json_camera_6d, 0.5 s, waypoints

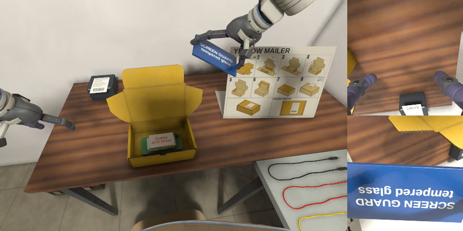R 140 -195 499, -39 19 90, -89 -31 -32, 126, tips 0 -90 136, 0 91 136. L -352 33 452, 3 36 93, -100 -3 4, 80, tips 0 49 146, 0 -48 147. Base. Camera 1405, 0 -65 -76
{"right": {"position": [0.140, -0.195, 0.499], "rotation": [-0.215, 0.931, -0.294, -0.894, -0.309, -0.323], "gripper": 0.126, "thumb": [0.000, -0.090, 0.136], "index": [0.000, 0.091, 0.136]}, "left": {"position": [-0.352, 0.033, 0.452], "rotation": [-0.045, 0.931, -0.361, -0.999, -0.031, 0.044], "gripper": 0.080, "thumb": [0.000, 0.049, 0.146], "index": [0.000, -0.048, 0.147]}, "base": [0.000, 0.000, 0.000]}

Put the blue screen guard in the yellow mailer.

{"right": {"position": [0.141, -0.196, 0.502], "rotation": [-0.215, 0.931, -0.295, -0.895, -0.309, -0.322], "gripper": 0.126, "thumb": [0.000, -0.074, 0.145], "index": [0.000, 0.062, 0.147]}, "left": {"position": [-0.351, 0.032, 0.453], "rotation": [-0.053, 0.932, -0.359, -0.998, -0.038, 0.048], "gripper": 0.080, "thumb": [0.000, 0.049, 0.146], "index": [0.000, -0.048, 0.147]}, "base": [-0.005, 0.007, -0.029]}
